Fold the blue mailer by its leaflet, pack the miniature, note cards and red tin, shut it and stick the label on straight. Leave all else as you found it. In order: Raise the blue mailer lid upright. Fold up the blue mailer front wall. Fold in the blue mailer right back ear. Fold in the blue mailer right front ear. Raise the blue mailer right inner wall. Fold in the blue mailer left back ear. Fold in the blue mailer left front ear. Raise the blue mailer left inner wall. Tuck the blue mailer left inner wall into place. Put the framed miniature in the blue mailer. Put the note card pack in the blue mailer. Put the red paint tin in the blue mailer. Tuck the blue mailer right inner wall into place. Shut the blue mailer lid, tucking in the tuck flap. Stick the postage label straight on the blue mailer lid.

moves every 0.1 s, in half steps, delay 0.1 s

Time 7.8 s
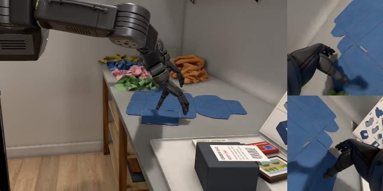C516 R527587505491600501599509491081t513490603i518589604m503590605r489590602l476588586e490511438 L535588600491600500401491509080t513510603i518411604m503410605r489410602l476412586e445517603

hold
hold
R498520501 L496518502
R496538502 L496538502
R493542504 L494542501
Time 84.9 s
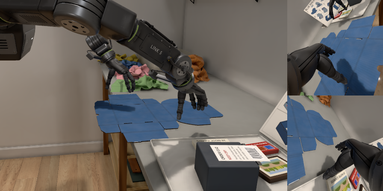C516 R537576466505600506562492578081t513490603i518589604m503590605r490590602l476588586e468502405 L477575526500600500404500529080t513511603i517414605m503410605r489410602l476412586e432510603

R501496502
hold
hold
hold
hold
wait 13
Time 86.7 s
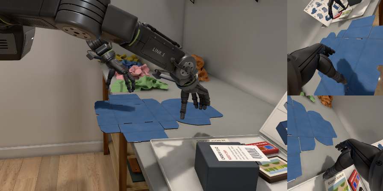C516 R538575466505600506560492579081t513490603i518589604m503590605r490590602l476588586e468502405 L477575526500600500404500529080t513511603i517413605m503410605r489410602l476412586e432510603

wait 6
Rt504502501i500502499
Rt528520501i501508497m500506499r500503499
Rt548546491i503521487m500520495r499510496l498503498
Rt545568474i504529480m500532486r497520490l495508494
Rt514575461i504524481m500530483r497523486l492514488
Rt488557467m500515490r497516489l492513487
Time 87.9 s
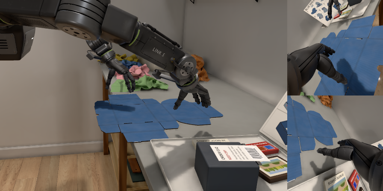C516 R538575466505600506560492579051t567554582i521615588m503620593r487609593l472594582e468502405 L477575526500600500404500529080t513511603i517412605m503410605r489410602l476412586e432510603

Rm500507494r498512489
Rt491511492i500503496m500504497r499507493
Rt494504498i500503496m500504496
Rt496503499r500502498
Rt496502500m500501498
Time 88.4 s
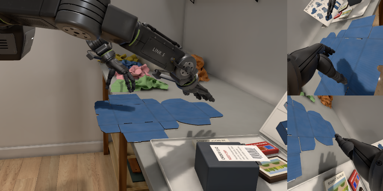C516 R538575466505600506560492579025t548586563i522619584m503628587r485621582l467601574e468502405 L477575526500600500404500529080t513511603i517412605m503410605r489410602l476412586e432510603

R500504500502498499500m500501498 L498504501
R515536499502494499500 L499522498
R531570495504488498500 L499544494
R544594492504486495500 L500558491
R543598495504486495500 L500560491
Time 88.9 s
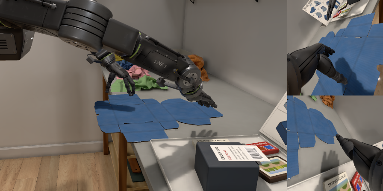C516 R543585466505600508555490583023t546587563i522619584m503626589r485621582l467601574e469514410 L477582526500600500404499529080t513511603i517412605m503410605r489410602l476412586e432515601

R524580503 L499560489499498498500
R506560511 L497556490e507534483
R495546516501500497500 L496544493
R492540515 L498530496
R494526510 L500524500
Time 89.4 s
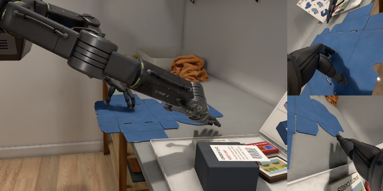C516 R546600468506599510552488585023t546587563i522619584m503626589r485621582l467601574e470527419 L478593524500600500404500528080t513511603i517412605m503410605r489410602l476412586e433522598

R497510506 L498520501501500497500
L496514500504500486500
L491512500507500476500
L491510500510500467500
L491508500510500463500
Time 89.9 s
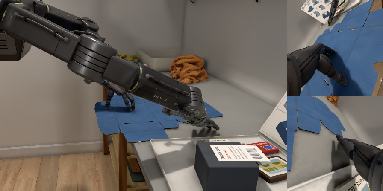C516 R546601468506599510552488585023t546587563i522619584m503626589r485621582l467601574e470529421 L477595524513599504405512528080t512511603i517412605m503410605r489410602l476412586e432527598

L491508500509500461500
R495498507 L491508500508500464500t500499501e488534491
R489498531 L494508501506500477500m500501501e493522492
R485498556e512488518
R481498574 Lt501499500
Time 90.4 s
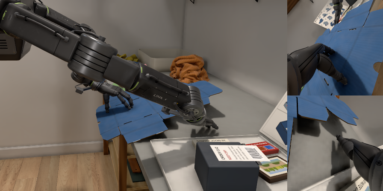C516 R544601473506599510552488584023t546587563i522619584m503626589r485621582l467601574e471528422 L477595523535593509410531529080t512511603i517412605m503410605r489410602l476412586e429533597

R481498578
R479498579
R481498574 Lt501498500m500502500
R485498549 L503504501498500508500
L504504503496500518500m500503501
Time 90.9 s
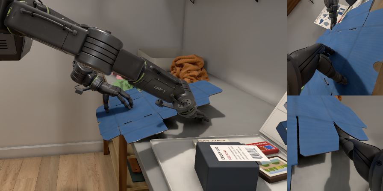C516 R541601489506599510552488584023t546587563i522619584m503626589r485621582l467601574e473525428 L477595523534594508409530530080t512511603i517412605m503409605r489410602l476412586e429533597

R498498505 L505504502494500523500t501497501
L506506503494500526500t501496501m501504501
L506508503493500533500t501495501m501504501
L507510505491500539500t502494502e520464499
L506512503491500541500e521462498
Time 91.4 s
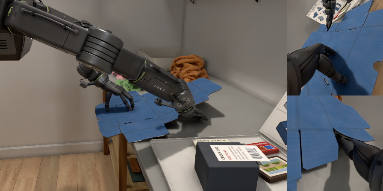C516 R540601490506599510552488585023t546587563i522619584m503626589r485621582l467601574e473525428 L477595524514599503405512529080t513509603i517412604m503408604r489410602l476412586e431527598

L505514502492500536500t501496501i501499500m502506503e520470494
Ri500502497 L503514501495500528500
Rt501500499 L501516502497500520500t500497500i501499499
Rt501501498 L498518501i500499500m503506504
Lt499503500
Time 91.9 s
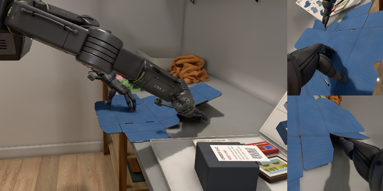C516 R540601489506599510552488585023t546587564i522619584m503626589r485621582l467601574e473526428 L478594524499600499404500528080t514506603i518411604m503410604r489410602l476412586e433523598

Lt499504500
Rt501501498
Rt502500498 Lt500501500
Lt500501500
R505492502498496501500 Lm502504504
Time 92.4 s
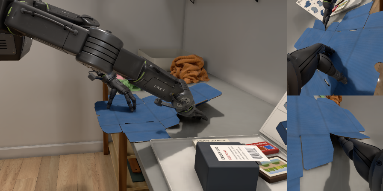C516 R541601489507599510552488585023t546587562i522619584m503626589r485621582l467602574e473526428 L479594524500600499404500528080t513510603i518410604m503411604r489410602l476412586e433523598

R523476501493478504500
R541456501489460506500t501501499
R530428497489450506500l499502498 L494522501m503504503
R508408493491448505500i501502497l499502497
R481392485493448504500t501500498e516438487
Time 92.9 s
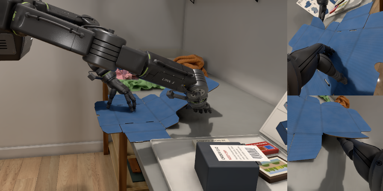C516 R546591489502600505527495596023t546588563i522619584m503626589r485621582l466603572e475524440 L478594524500600498404501528080t513511603i518410604m504411605r489410602l476412586e433523598

R461390478496448502500e514432449
R440402473498450501500l501500500
R421420472501454502500t501500499l500499501
R406440469499460503500t503500500
R396456467500466504500
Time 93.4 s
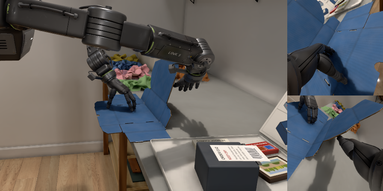C516 R532570484501600503491497600022t544588561i522619584m503627589r485621582l466603572e475511423 L478594524500600498404501528080t513511603i518410604m503410605r489410602l476412586e433523598

R390478468500478504500e467472404
R385498469t504499500
R385518469t504498500
R391532470501498502500t504498500 Lm502504502
R412538477t502499500
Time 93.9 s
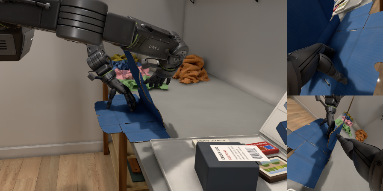C516 R508570477500600503482497598023t548587562i522619584m503627589r485621582l466603572e466507402 L478594524500600499404501528080t513511603i518410604m503410605r489410602l476412586e433523598

R440534485t499500500
R460530490t501500500e485502481
R466528491t503499500
R477522494t503499501
R485516497t504498501i504501498
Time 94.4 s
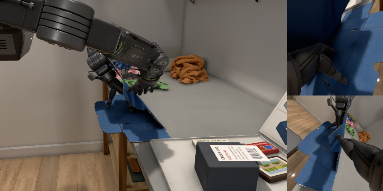C516 R498576474499600504483496598023t545588561i516621581m503627588r485621582l466603572e462508396 L478594524500600499404500528080t513511603i518410604m503410605r489410602l476412586e433523598

Rt505497501i504500499
Ri505500499
Rt505497502i510500499 Lm503505503
Rt504498502i508500499
Rt505497502i512499499
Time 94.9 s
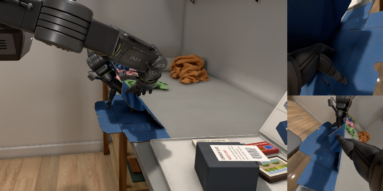C516 R498576474499600505483495598024t546588562i516621581m503627588r485621582l466603572e461509396 L478594524500600499404500528080t513511603i518410604m503410605r489410602l476412586e433523598

R500504500i509499499m501500499
R522490506t505497501i513499498
R549474515i511498499
R570460521i511499498m500501499 Lm503505504
R581454524t501500500i505499500m500504495
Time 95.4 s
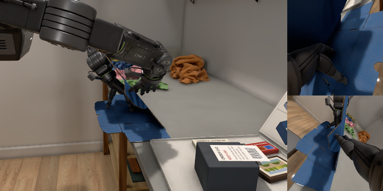C516 R504572476498600504482496598025t550585563i528620579m504625591r485621582l466603572e465508400 L478594524500600499404500528080t513511603i518410604m503410605r489410602l476412586e433523598

R588464523t499501499i497501501
R590478524t499501499i494501502e537498569 Lm503505503
R592492523499502498500t500501499i494500503e537502578
R593500525499508498500t502500499e537506585
R590512524499516498500i499500501 Lm503505502
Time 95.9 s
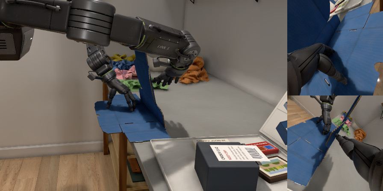C516 R524568481498600503483497598025t550586562i523620581m504626589r485621582l466603572e473508416 L478594524500600499404501528080t513511603i518410604m504410606r489410602l476412586e433523598

R586522524499522498500t498501500
R564524518499522498500t498501500
R542522511501518497500
R526520506501514497500
R521518505501512497500
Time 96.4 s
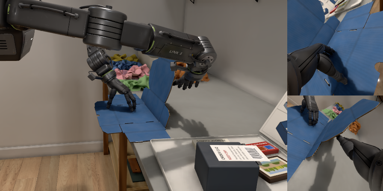C516 R537572485499600504497496600024t549587562i523621581m504626589r485621582l466603572e477513429 L478594524500600499404500528080t513511603i518410604m504410605r489410602l476412586e433523598

R519520506499510498500t499500500
R520518499499510498500 Lm502505502
R518508470t498500500
R515496435 Lm502505503
R511488410
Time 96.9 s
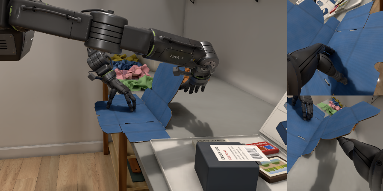C516 R541575481500600503503497600024t546587562i523621581m504626589r485621582l466603572e477515430 L478594524500600498404500528080t513511603i518410604m504410605r489410602l476412586e433523598

R509484402e491488457
R504480402t499501501e491484455 Lm502505503
R496476404e486482444
R480468408t500500501e477478424 Lm502505503
R468464420t501500500e471474416
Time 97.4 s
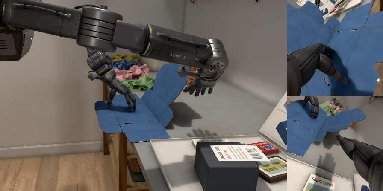C516 R541570459501600503503497600024t546588563i523621581m504626589r485621582l466603572e473511417 L478594524500600498404500528080t513511603i518410604m503410605r489410602l476412586e433523598

R470470441
R479482466
R491492487t501500500
hold
hold
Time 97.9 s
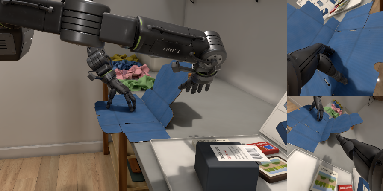C516 R537565451500600503503497600024t548587562i523621581m504626589r485621582l466603572e469508408 L478594524500600499404500528080t513511603i518410604m503410605r489410602l476412586e433523598

hold
Rt499501500
hold
R504502500
hold
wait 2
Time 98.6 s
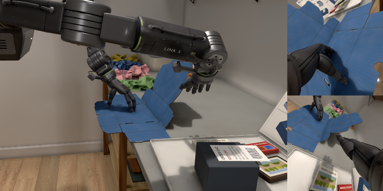C516 R537565451500600503503497600024t547587562i523621581m504626589r485621582l466603572e470509408 L478594524500600499404500528080t513511603i518410604m503410605r489410602l476412586e433523598

hold
R503502501 L498522501 B499500500
R508502502 L504522503 B497500500
R515500503 L509522504 B493500500
R522500506 L514522506 B490500500
R524500507 L519522506 B488500500
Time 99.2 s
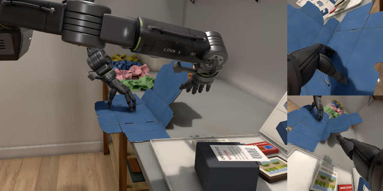C516 R537566451500600503503497600024t547587562i523621581m504626589r485621582l466603572e469509411 L478594524500600499404500528080t513511603i518410604m503410605r489410602l476412586e431522597

R527500508 L522522506 B487500500
R529500507 L522522506 B488500499
R523500506 L516522505m503507503 B490500499
R518502504 L513522502 B492500500
R511502503 L505522502
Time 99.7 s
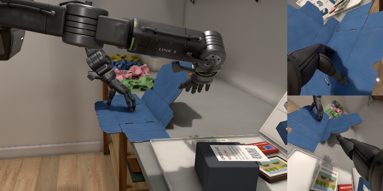C516 R537565451500600504503496600024t547587562i523621581m504626589r485621582l466603572e467511421 L478594524500600499404500528080t513511603i518410604m503409605r489410602l476412586e427522595

R505502502 Lm504508503
hold
hold
Lm503507503
L493522499
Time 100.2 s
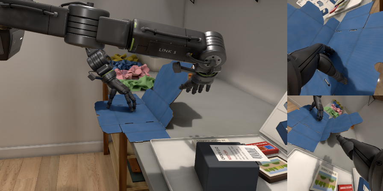C516 R537566451500600503503497600024t547587562i523621581m504626589r485621582l466603572e467511422 L478594524500600499404500528080t513511603i518410604m503410605r489410602l476412586e427521595

R500500500
hold
hold
L500500500500500500500
Rt506497501i499499501
Rt522478510i498498502m500502497r500499501l501501500
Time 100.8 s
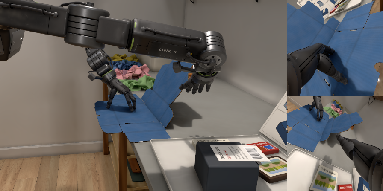C516 R538566451500600503503497600024t547587562i523621581m504626589r485621582l466603572e467511422 L479594524502600498404502527080t513511603i518410604m505412607r489410602l476412586e426522595

Rt523449525i496495505m500493502r502497503l502501499 Lm501503501
Rt501422533i496492506m499486504r503493505l505501499 Lm501501500
Rt463411524m499485501r504492504l506502498 Lm500501500
Rt446429507i498494503m500493498r502496502l506501499 Lm500500499
Rt458456493m500498498r501498500l503501499
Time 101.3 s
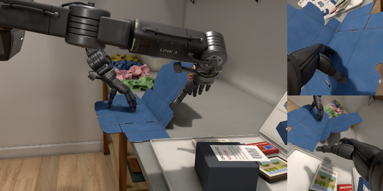C516 R538566451500600503503497600081t547500599i518612589m503612592r489613587l472605570e467511422 L479594524501600499404501527080t513511603i518410604m505413607r489410602l476412586e426522595

Rt478479490i500499501r500498500 Lm500500499
Rt491491493m500499500 Lm500500499
Rt495498497i500499501m500498501r500497502l501500501 Lm500499500
R486492503500510500500t497506505i500493506m500492506r500493506l502495506 L503492501500510500500m500499500
R467482511500524500500t499511508i500488509m500488509r500488509l503491510 L509482504500524500500
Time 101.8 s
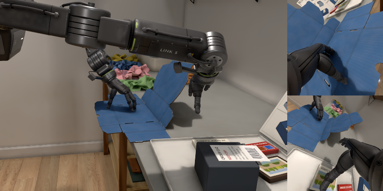C516 R538566451500600503503497600081t513469590i518610590m503610592r489610588l474605570e467510420 L479594524500600499404501528080t513511603i518410604m504412605r489410602l476412586e427521595

R449472516500536500500t500511508i500488509m500488509r500488509l502489510 L514472504500534500500m499499500
R434464522502544499500i500487509m500488508r500488508l501489509 L516464505500544500500
R423458526502554499500t500504502i500490506m500489506r500490506 L521456505499554498500e516422500
R415454532504560498500t500503502m500494503r500495503l500495504 L524450507499560498500e526402486
R413454533504562498500t500505503i500496502m500496502r500496502 L525448509499560498500
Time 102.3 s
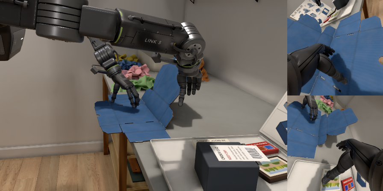C516 R526559455502600502535498594081t513482599i518592603m503592604r489593601l477590584e454501395 L483587524500600499418501557080t513511603i518410604m503411606r489410602l476412586e429507596

R416458534506558499500t500506504e452448449 L529448512499556498500e518418479
R414468539506552499500t500502500i500497501 L533448510498556496500e503484496
R411484550508544498500t500501500i500499500 L529452507498558496500
R406510566511528494500t500503501 L519478506496554497500
R401536578511514492500 L514514506496544497500
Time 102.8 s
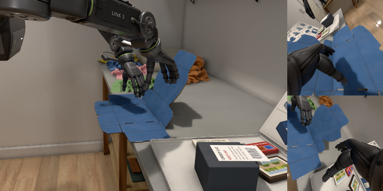C516 R507553464505600504569493572081t513486601i518588604m503590605r489590602l476588585e445494386 L489576526501600498451502587080t513511603i518410604m503411606r489410602l476412586e430503595

R398552585512506489500i500501500 L508568502497526499500
R397558587514504488500 L503604501e510580472
R395558588514502488500 L498594501500504500500e506560477
R397558587516502487500 L496562502
R399562582519502481500 L496534502
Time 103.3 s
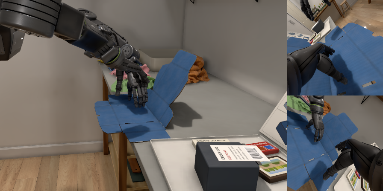C516 R485565483514598512572481567081t513489603i518589604m503589606r489590602l477588586e451506391 L491592527500600496465504594080t513511603i518410604m503411606r489410602l476412586e431517591

R405568576526502472500 L496524500
R413576565535500463500e492634541 L497524499
R422586553543500457500e468642533 L497526499m500499500
R444602528543500454500e448634521 L496526500
R464612506541500458500e441614516 L496526502t500497501
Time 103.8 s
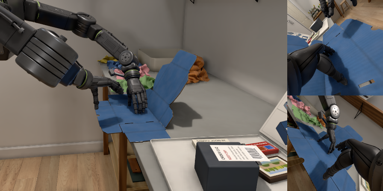C516 R466581499538586534564449558081t513489603i518589604m503589606r489590602l477588586e448535400 L491595526502600496465504594080t512513602i518410604m503412605r489410602l476412586e431520590

R483592493529498469500 Lt501497501
R490560494516498483500 L496526502501500502500t501496501m501497501
R496526497507498492500
Lt501495502
Lt501494502m500496501
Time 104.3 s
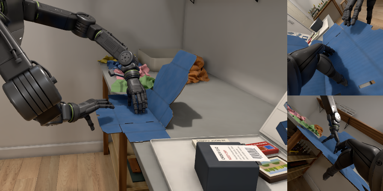C516 R463595499552571548552429547081t513489603i518589604m503589606r489590602l477588586e442545401 L491595526502600497465504593080t512513602i518410604m504412604r489410602l476412586e432519590

Lt501493502
Lt501493502
Lm500495501
L496526502t501492503m500495502
R504500500
Lt501492502
Lt501492502
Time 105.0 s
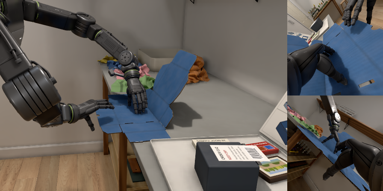C516 R463595499552570548552429548081t513489603i518589604m503589606r489590602l477588586e442545401 L491595527503600496465504593080t513512603i518410604m504411606r489410602l476412586e431520590

hold
Lm499495500
Lt501491502
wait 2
Lt502490502
Lt501491502
Lt501492502m498496500
Lt501494501
Lt501495501
Lt501495500
hold
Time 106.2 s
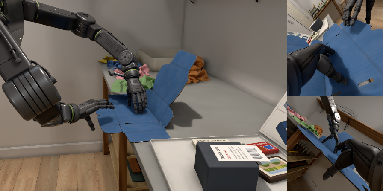C516 R463595499552570548552429548081t513489603i518589604m503589606r489590602l477588586e442545401 L491595527502600497465504594080t513511603i518410604m504410605r489410602l476412586e431519590

Lt501495501
hold
R504502500 Lt501494502
R515502503 Lm498496500
R532500508
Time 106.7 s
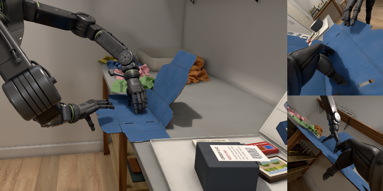C516 R464595499552570548552429548081t513489603i518589604m503589606r489590602l477588586e442545401 L491595527502600496465504594080t512512602i518410604m503411605r489410602l476412586e431520590

R542500511
R547498511 Lt502494501
R534484509
R521464505e513478495
R519446506494500506500t499505502e520464491 Lm500497500
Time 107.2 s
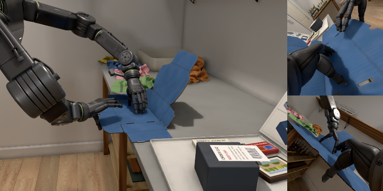C516 R471592500552571548552429548081t514483601i518589604m503589606r489590602l477588586e444543402 L491595527502600497465503594080t512512602i518410604m501409605r489410602l476412586e432519590

R524434510488500511500t498508503e527454492 Lm501497500
R535432515483500516500t498510504e535446497
R546436518484500517500t498510503e540442506 Lm502498501
R559450521484500517500t498509503
R569464522484500517500 Lm502499501
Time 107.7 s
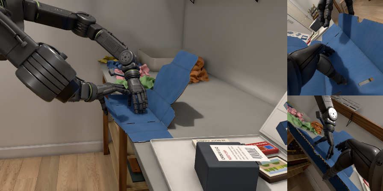C516 R478579503544580540560441554081t512488602i518589604m503589606r489590602l477588586e452532402 L492595527502600497465503594080t513512602i518410604m502409605r489410602l476412586e432519590

R575482525484500517500t499508502
R575496525484500517500
R563508520487500514500e533466537
R549516515490500510500 Lm502500501
R537518510490500507500 Lt501495501
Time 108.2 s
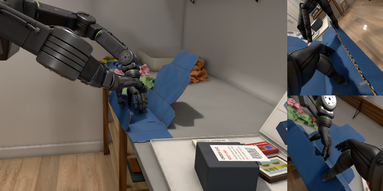C516 R492579507534589531566454560081t514487602i518589604m503589606r489590602l477588586e459524409 L492595527502600497465503593080t513512602i518410604m502409605r489410602l476412586e432519590

R532520508492500507500t497510503 Lm503500501
R522514506 Lm503501501
R513510502
Rt496510502 Lt500495501m503501502
Lm503502502
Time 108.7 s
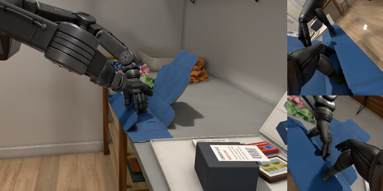C516 R496581508531591528567458561081t514488603i518589604m503589606r489590602l477588586e461523412 L492595527502600497464503593080t513512602i518410604m503409605r489410602l476412586e432519589

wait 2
Rt495510502
hold
R489492497504498495500 Lm503503501
R469478489509498491500
R451472481510500490500t496509502 Lt499495501
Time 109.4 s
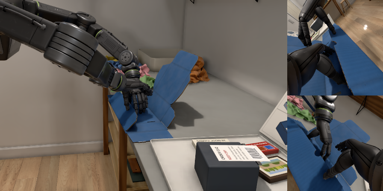C516 R494580508532590530566456561081t511493604i518589604m503589606r489590602l477588586e460523410 L492595527502600497464503593080t513512602i518410604m503409605r489410602l476412586e432519590

R443470478509500491500t498506501e478506464 Lm503503502
R455464479494500506500t499504501
R476450477478500523500t500501500 Lm503504502
R504456452467488531500
R529476419469474526500t501497500
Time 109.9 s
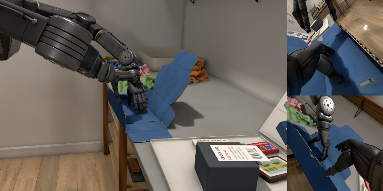C516 R486571502526594523568465564080t510497605i518589604m503589606r489590602l477588586e459514405 L492595527502600497464504593080t513512602i518410604m503409605r489410602l476412586e432519590

R545492389475464520500t502493499e469390437 Lt498494501e496518497
R552500377478460519500t502493499e469382455
R548498395485468515500e479390477
R539496425490478510500e492414502 Lm503505502
R527498449492484507500e501426520
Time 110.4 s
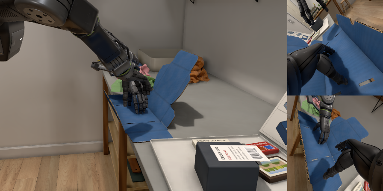C516 R495570479509599513552484584081t512490603i518589604m503589606r489590602l476588586e454491396 L492595527502600497464504593080t513512602i518410604m504409605r489410602l476412586e432519590

R519502460491488505500e503442523 Lt497494501m502505502
R520502462493490504500e499466512
R521500464493490504500e496494497
R516500471495490503500e490514481
R511502478497492504500
